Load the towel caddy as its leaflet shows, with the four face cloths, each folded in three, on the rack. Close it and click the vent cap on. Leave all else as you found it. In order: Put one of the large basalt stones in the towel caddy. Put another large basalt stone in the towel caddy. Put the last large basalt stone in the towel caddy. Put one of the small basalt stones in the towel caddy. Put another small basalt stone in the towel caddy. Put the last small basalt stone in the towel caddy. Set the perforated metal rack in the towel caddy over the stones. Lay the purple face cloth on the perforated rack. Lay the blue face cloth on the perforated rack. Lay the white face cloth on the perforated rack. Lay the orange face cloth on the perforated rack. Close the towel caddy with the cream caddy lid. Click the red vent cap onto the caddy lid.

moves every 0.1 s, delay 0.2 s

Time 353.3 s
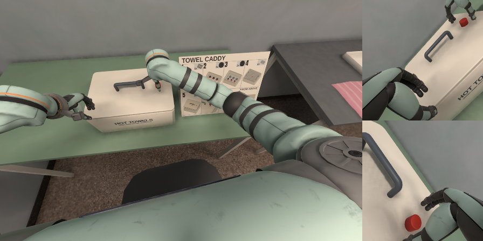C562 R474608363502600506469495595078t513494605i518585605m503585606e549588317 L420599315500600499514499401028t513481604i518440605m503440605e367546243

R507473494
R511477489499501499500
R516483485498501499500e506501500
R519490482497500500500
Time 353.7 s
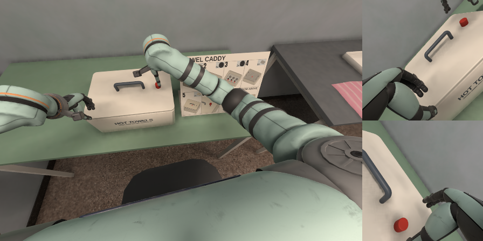C562 R476597361502600505469496595081t513490603i518589604m503589605e548586318 L420599315500600499514499401028t513481604i518440605m503440605e367546243

R521494480497501500500
R521495480
R521496480498501499500
R521496480497501499500e516500500
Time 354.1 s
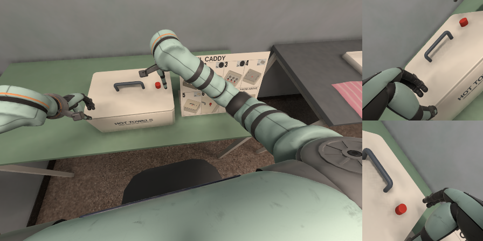C562 R485594352501600502470499595081t513490603i518589604m503589605e553590316 L420599315500600499514499401028t513481604i518440605m503440605e366546243

R521495480497501500500e526488509
R521495480497500500500e532478514
R522496480497500499500e534472514
R522496480496501499500e533467513
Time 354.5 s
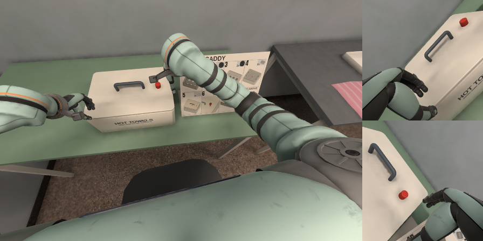C562 R493592344502600499470502596081t513490603i518589604m503589605e563586319 L420599315500600499514499401028t513481604i518440605m503440605e367546243

R521496479496501500500e530469509
R521495480497501500500e525478504
R519495482497501499500e520485501
R516497484497501499500
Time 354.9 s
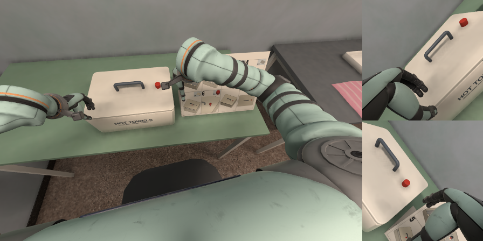C562 R502590335502600495471505596081t513490603i518589604m503589605e577574323 L420599315500600499514499401028t513481604i518440605m503440605e366546243

R512497489
R508498493498500500500
hold
hold
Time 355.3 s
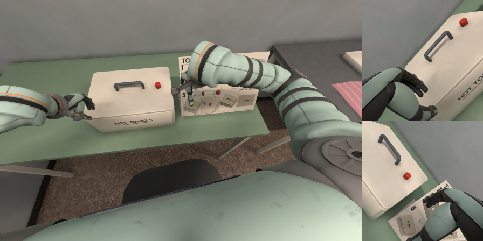C562 R507590330503600492472508596081t513490603i518589604m503589605e582570322 L420599315500600499514499401028t513481604i518440605m503440605e366546244

hold
hold
Lt500504500i500496500m500496500
Lt500510500i500491500m500491500
Lt500515500i500486500m500486500
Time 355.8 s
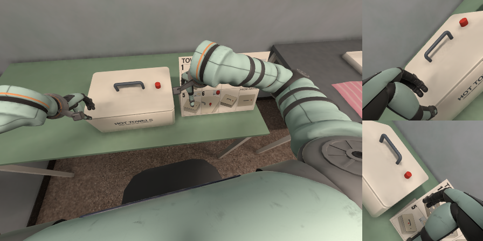C562 R507590330503600492472509596081t513490603i518589604m503589605e582570322 L420599315500600499514499401030t513481604i518439605m503439605e366546244

Lt500518500i500483500m500483500
Lt500516500i500482500m500482500
Lt500516499i500485499m500484500
hold
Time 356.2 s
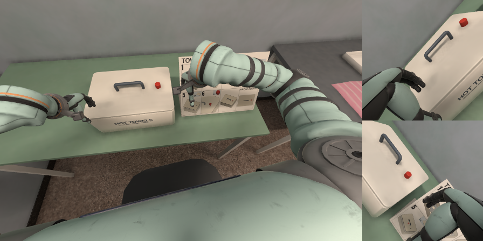C562 R507590330503600492472509596081t513490603i518589604m503589605e582570322 L420599315500600499514499401067t513500605i518420605m503421605e366546244

Li500496499
hold
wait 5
B496500500
B483500500
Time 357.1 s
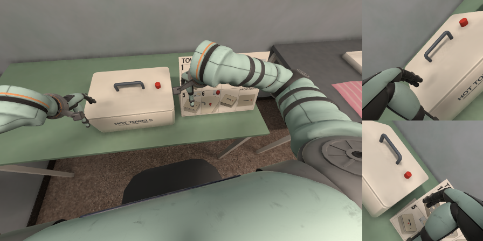C562 R507590330503600492472509596081t513490603i518589604m503589605e582570322 L420599315500600499514499401081t513510603i518411604m503411605e366546243

B469500500
B461500500
B462500500
B472500500
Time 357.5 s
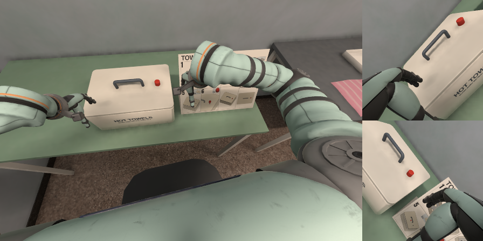C562 R508590328503600491472509596081t513490603i518589604m503589605e584569317 L420599313500600499514499401081t513510603i518411604m503411605e367545238

R499501505 B488500500
hold
hold
hold
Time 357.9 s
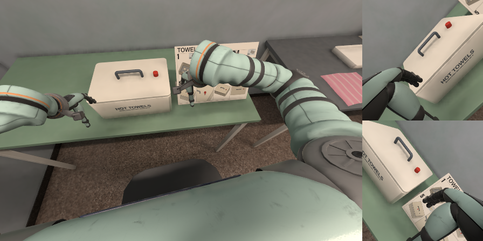C561 R507589332503600493472508596081t513490603i518589604m503589605e581571327 L419598317500600500514500401081t513510603i518411604m503411605e365546248

hold
hold
hold
hold
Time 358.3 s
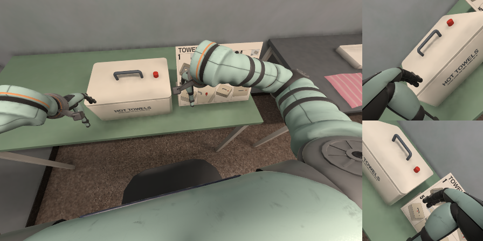C562 R508590329503600491472509596081t513490603i518589604m503589605e582570321 L420599314500600499514499401081t513510603i518411604m503411605e367545242

hold
hold
hold
hold
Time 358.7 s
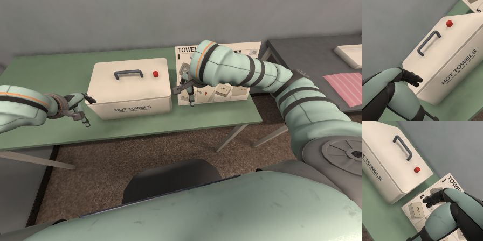C562 R507590330503600492472509596081t513490603i518589604m503589605e582570322 L420599315500600499514499401081t513510603i518411604m503411605e366546244

hold
hold
hold
hold
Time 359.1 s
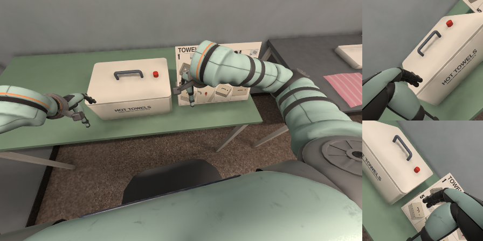C562 R507590330503600492472509596081t513490603i518589604m503589605e582570323 L420599315500600499514499401081t513510603i518411604m503411605e366546244

hold
hold
hold
hold
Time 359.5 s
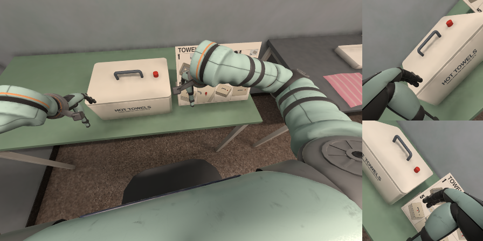C562 R507590330503600492472509596081t513490603i518589604m503589605e582570322 L420599315500600499514499401081t513510603i518411604m503411605e366546243

hold
hold
hold
hold
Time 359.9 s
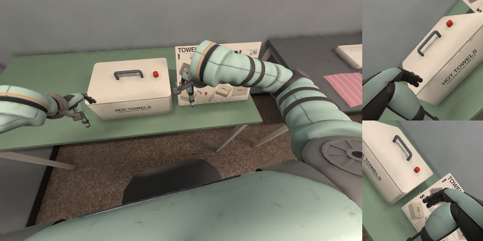C562 R507590330503600492472509596081t513490603i518589604m503589605e582570322 L420599315500600499514499401081t513510603i518411604m503411605e366546244

done
